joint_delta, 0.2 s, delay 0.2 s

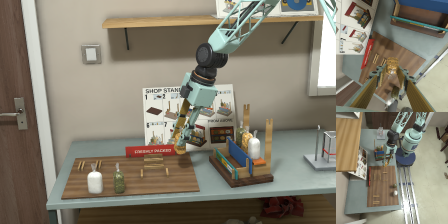R joints 66 25 112 18 23 101, 388 -702 171, 25 -27 -93, 7 96 -27, 41. Torso joints 16. Base. Camera 1064 609 743, -41 -86 -31, -90 44 -3

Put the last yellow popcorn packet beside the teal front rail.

R582466542546561439499 B500500500
